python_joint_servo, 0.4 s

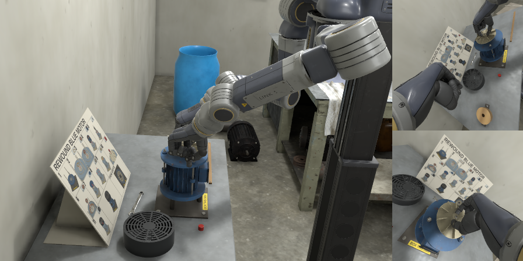R joints -13 4 -29 100 -25 -72 41, 425 -5 230, 7 -1 -100, 100 5 7, 6, tips 16 33 124, 15 64 125, 7 45 63, -10 43 56, -22 42 51. L joints 80 99 -123 106 123 -24 -47, 408 294 324, 0 0 -100, -71 71 -1, 0, tips 21 -44 80, 17 -48 125, 6 -44 74, -10 -40 66, -22 -39 59. Torso joints 820. Base. Camera 406 1308 898, -1 -90 -43, -100 -2 5
right.servo_j([-0.229, 0.067, -0.502, 1.748, -0.430, -1.252, 0.710])
right.gripper.move(0.006)
right.move_thumb(0.016, 0.033, 0.124)
right.move_index(0.015, 0.064, 0.125)
right.move_middle(0.007, 0.045, 0.063)
right.move_ring(-0.010, 0.043, 0.056)
right.move_little(-0.022, 0.042, 0.051)
left.servo_j([1.390, 1.732, -2.144, 1.854, 2.142, -0.420, -0.828])
left.gripper.move(0.000)
left.move_thumb(0.021, -0.044, 0.080)
left.move_index(0.017, -0.048, 0.125)
left.move_middle(0.006, -0.044, 0.074)
left.move_ring(-0.010, -0.040, 0.066)
left.move_little(-0.022, -0.039, 0.059)
torso.move(0.820)
base.move(0.000, 0.000, 0.000)

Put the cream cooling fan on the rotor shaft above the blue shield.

right.servo_j([-0.227, 0.057, -0.500, 1.726, -0.437, -1.224, 0.720])
right.gripper.move(0.000)
right.move_thumb(0.016, 0.051, 0.117)
right.move_index(0.018, 0.046, 0.118)
right.move_ring(-0.011, 0.044, 0.055)
left.servo_j([1.389, 1.732, -2.144, 1.854, 2.142, -0.420, -0.828])
left.move_thumb(0.021, -0.044, 0.081)
left.move_middle(0.006, -0.044, 0.075)
left.move_ring(-0.010, -0.040, 0.067)
left.move_little(-0.022, -0.039, 0.060)
